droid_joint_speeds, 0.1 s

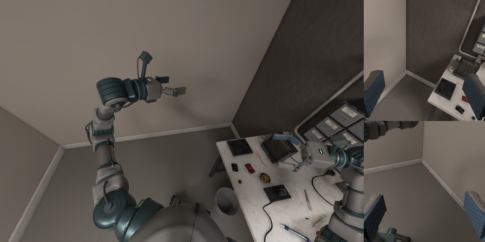R joints 50 51 -5 110 -46 86 -38, 382 -211 506, -5 97 -25, 99 8 10, 96. L joints 88 53 -25 125 -102 83 40, 439 194 644, 82 -51 -26, -51 -86 7, 96. Torso joints 406. Base. Camera 70 27 906, 60 24 -76, 36 -93 0

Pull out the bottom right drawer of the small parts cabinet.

[-0.46, 0.33, 0.36, 0.12, -0.12, -0.21, 0.06, 0.21, 0.00, 0.00, 0.00, 0.00, 0.00, 0.00, 0.00, 0.00, 0.000, 0.000, 0.000, 0.00]
